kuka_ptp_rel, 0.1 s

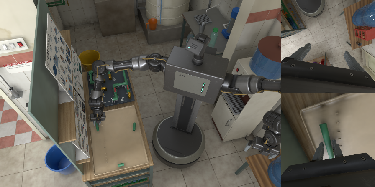R joints 72 73 -106 91 -51 -20 69, 428 -606 23, 16 -20 -97, -58 78 -26, 29. L joints -20 133 24 115 -68 34 138, 419 446 399, 0 0 -100, 0 100 0, 110. Torso joints 818. Camera 1038 70 1549, -53 -25 -81, -38 92 -3

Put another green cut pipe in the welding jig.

R: GRIP(8.6)
